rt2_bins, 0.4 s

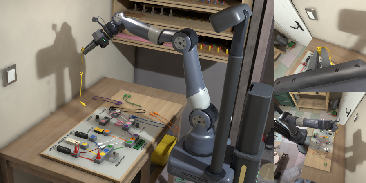R 658 77 437, 57 51 -64, 67 -75 0, 10. Base. Camera -272 1505 1035, 37 -82 -43, -90 -43 5

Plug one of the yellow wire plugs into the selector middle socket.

0 126 128 83 119 138 190 255 128 128 128
